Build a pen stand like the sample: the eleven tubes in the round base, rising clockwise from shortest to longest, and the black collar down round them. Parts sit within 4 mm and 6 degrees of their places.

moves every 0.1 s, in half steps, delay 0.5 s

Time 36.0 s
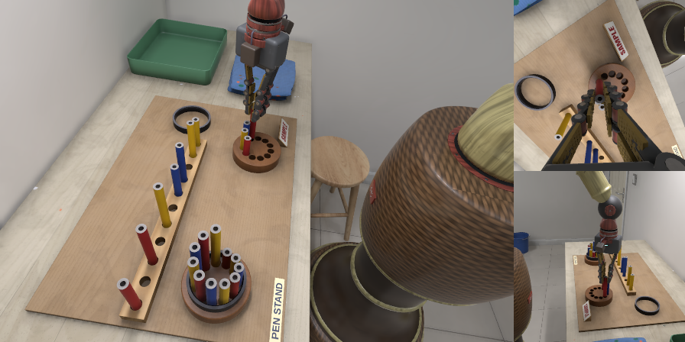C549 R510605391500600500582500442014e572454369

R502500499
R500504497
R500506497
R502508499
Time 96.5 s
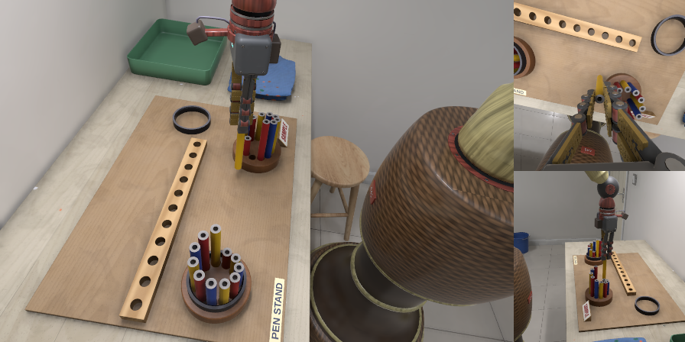C549 R505593367499600499487500599013e576449356

hold
hold
R503498500
R504500502
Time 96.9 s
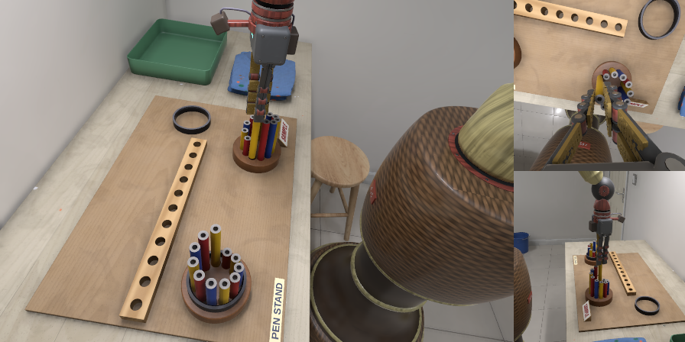C549 R511592374500600500490500600013e581447359

R503502505
R503506505
R502508503
R503508500
R503506500
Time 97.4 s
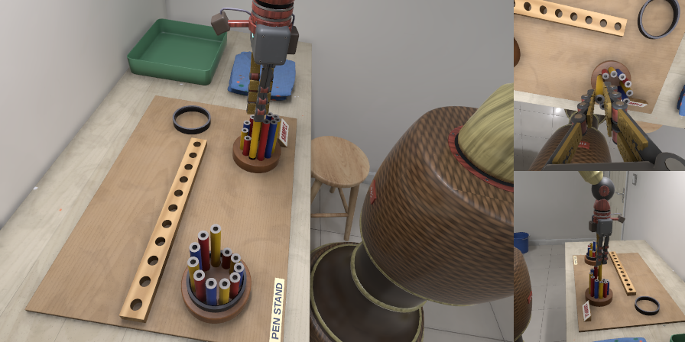C549 R511593374500600500490500600013e581447360

R503506500
R503508500
R501508502
R502508503
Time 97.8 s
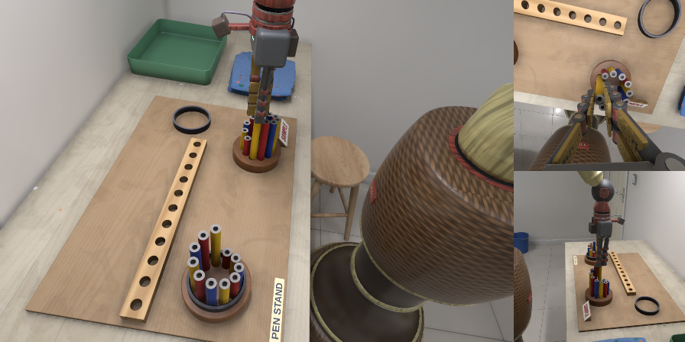C549 R512594375500600500490500600013e580448360

R502508503
R503508500
R503504500
hold
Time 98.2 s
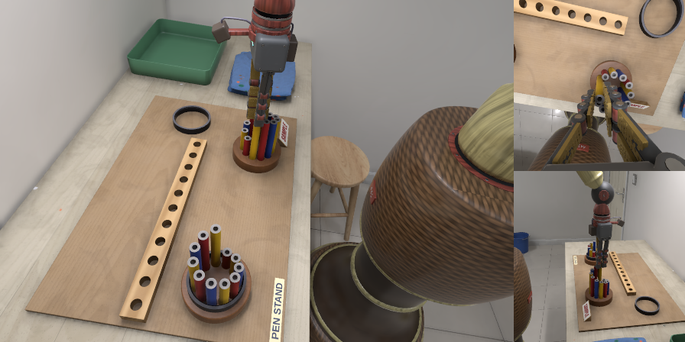C549 R511596375500600500490500600013e579449360

hold
R503498500500500500510
R503498500500500500508
hold
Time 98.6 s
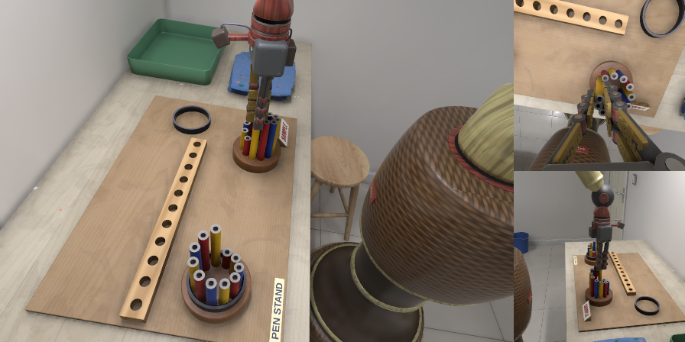C549 R511599375500600500490500600013e577450361

hold
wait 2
R504494502498500501504
R502484503
R501470502
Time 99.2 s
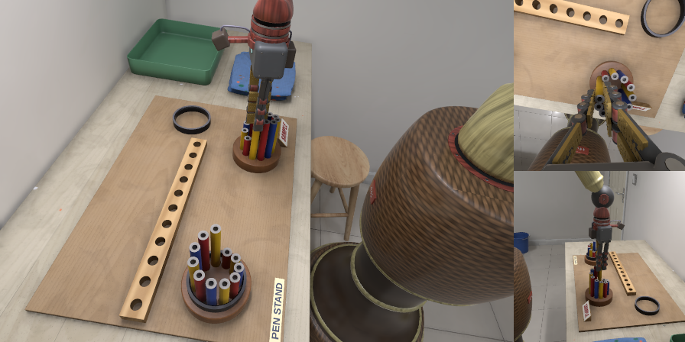C549 R511599375500600500490500600014e577450360

R500458503
R494456509500500503500
R478470525499496513500
R462490536498494521500
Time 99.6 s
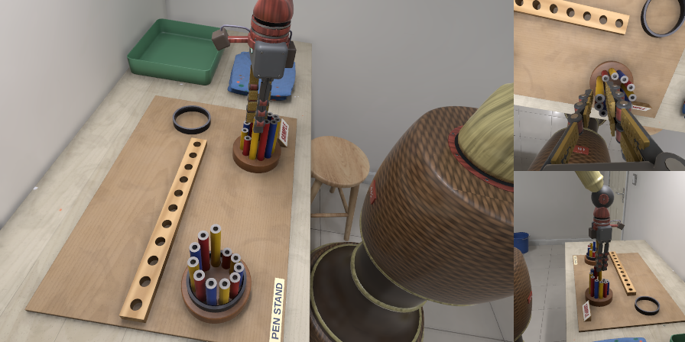C549 R511599375500600500490500600022e577450361

R455508544495490528500
R452514543493486532500
R457516540494484533500
R462514536494484533540e489518532
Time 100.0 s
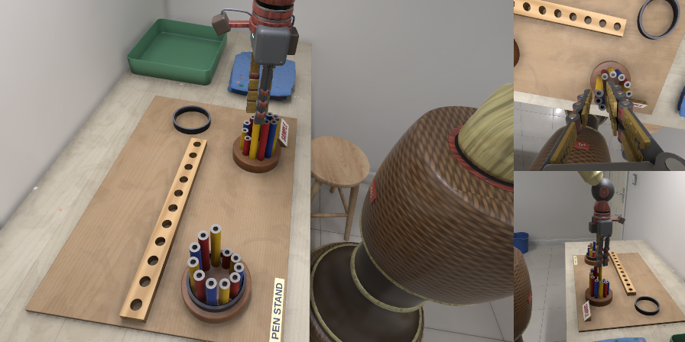C549 R511593375499600500490500600026e582447360

R466514536492484535540
R466516536492486535540
R465518534491494536540
R464518532491504536540
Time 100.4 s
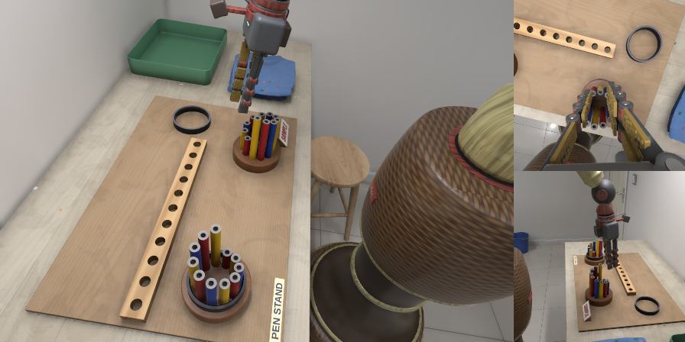C549 R502593383481598496483501599026e582448364

R464520535491510536540
R464522535492512537540
R462524536494512536540
R460530538492512535540
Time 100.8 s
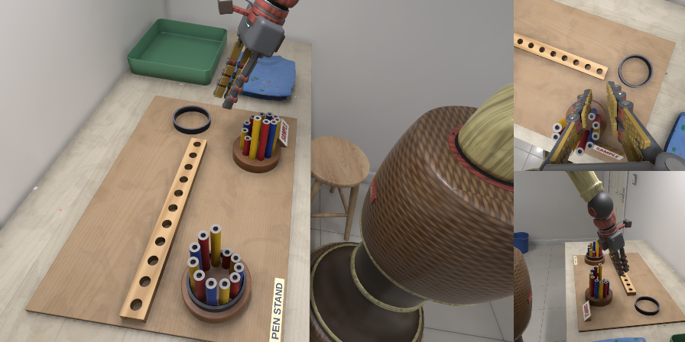C549 R494597390461591488472501596026e581453371

R453542545494512533540
R448556551496510532540
R453560545497506524534
R467558533498504514500
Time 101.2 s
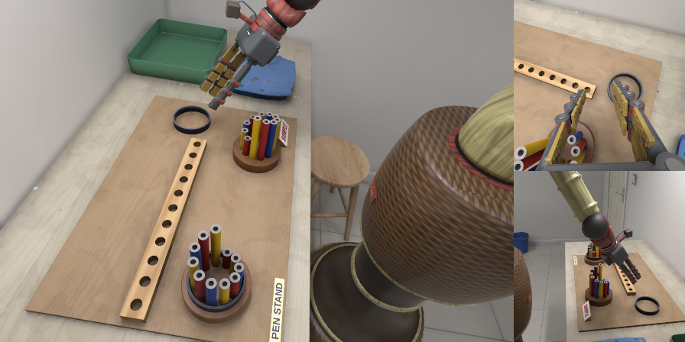C549 R487601396442580484475501597048e584466375

R484542519
R495526506
R502510499501502502500
R502502496
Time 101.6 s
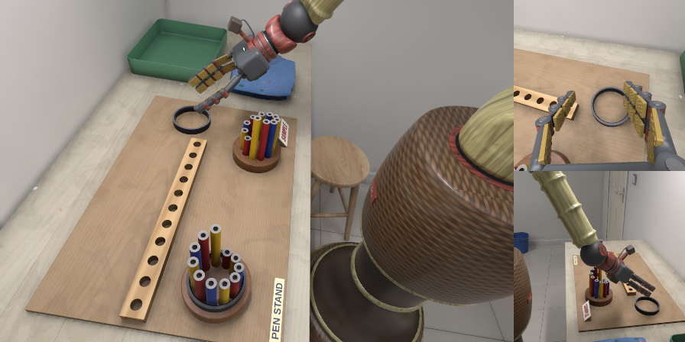C549 R476611406423562486483500598088e582485381

hold
hold
hold
hold
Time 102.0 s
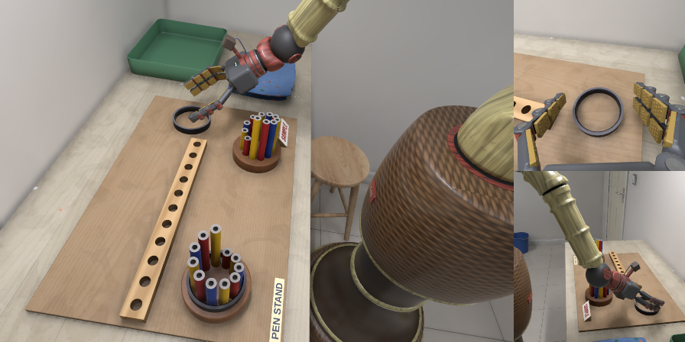C549 R471620411419557486484501599113e577495386

R500496497
hold
R500498497
hold
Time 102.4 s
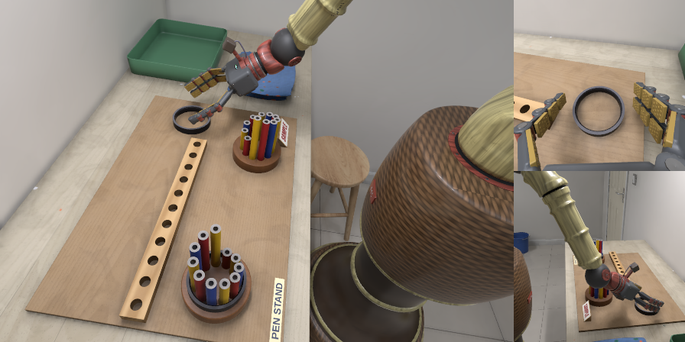C549 R471621411419557487484500599113e577496385

hold
hold
R505508497
R505522494
R505530494
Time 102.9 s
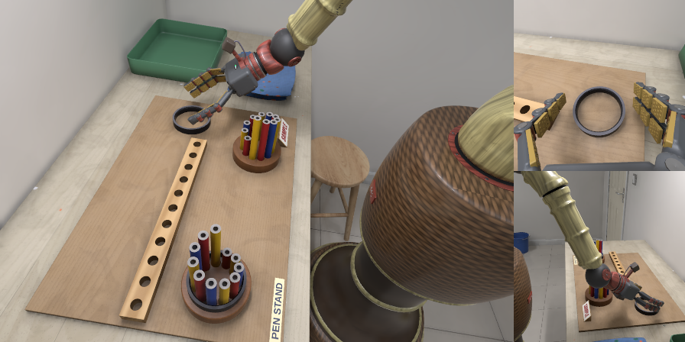C549 R471621411419557487484500599113e576496385

R503526498500500500482
R503518498
R502506499
hold
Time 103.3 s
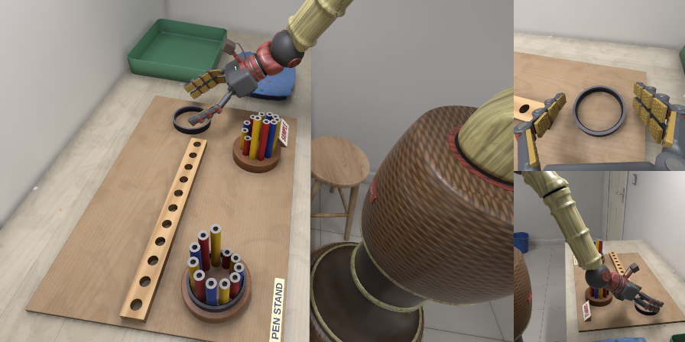C549 R472623411419557487484500599113e576497385

hold
hold
hold
hold
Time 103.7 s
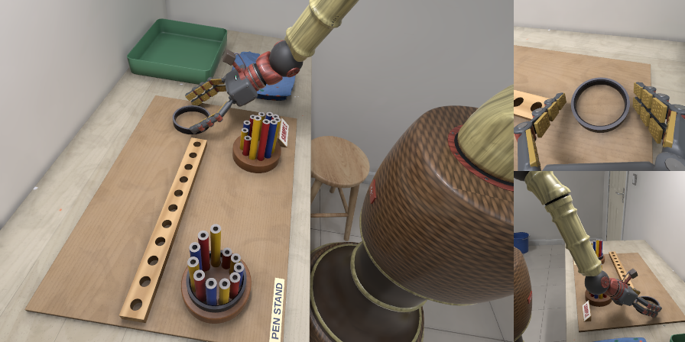C549 R472628410419557487484501599113e575501386

hold
hold
R502486499
R503472498
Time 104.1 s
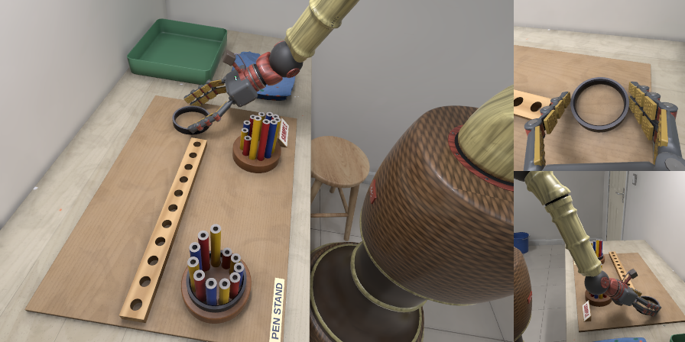C549 R472628410419557487484500599099e575501386

R511448495e523470484
R522428487
R537412476
R547408470500498500500
R555410467500496500500
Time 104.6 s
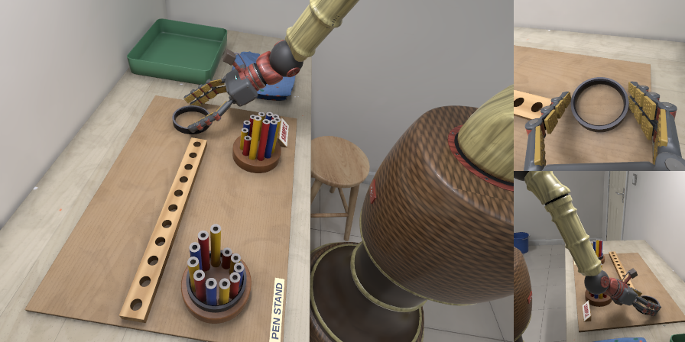C549 R472627410419557487485501599098e575501386

R560412463500494500500
R565416460499492498500
R568422457499490498500
R573430454500490500500
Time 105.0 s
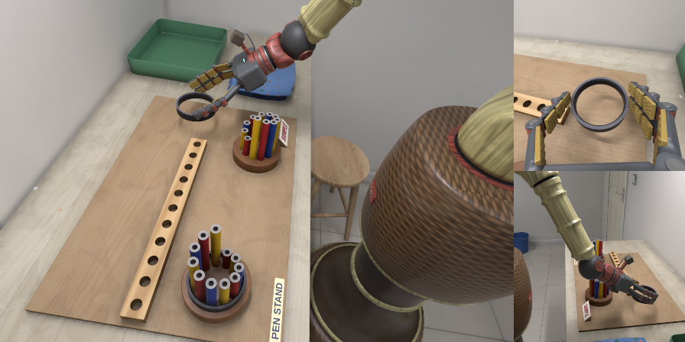C549 R477612407419557488485500599098e582491381

R578440451498490501500
R580456451497492500500
R577474453499494498500
R566498459
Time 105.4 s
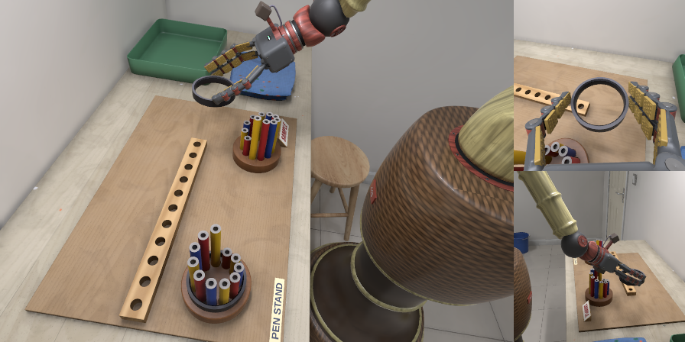C549 R490595399419557485482500598098e596476372

R552514466
R534522479
R520516491
R510508498
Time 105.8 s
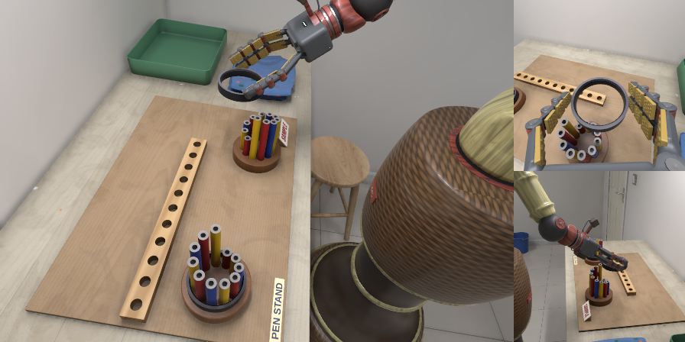C549 R505585390420557481477500597098e611465363

hold
hold
hold
R506500498
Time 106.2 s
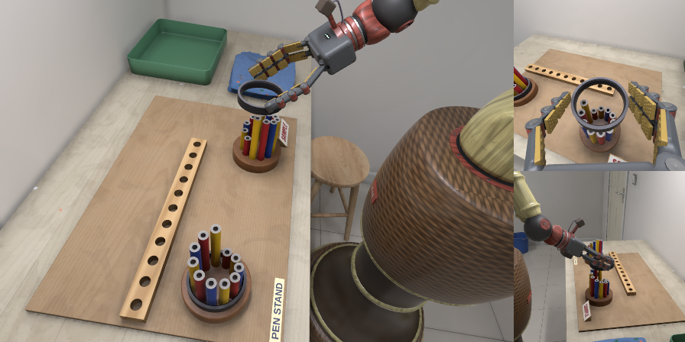C549 R514587384420557481476500597098e617464358

R510504498
R509512499
R504520499
R503534500
R503542500
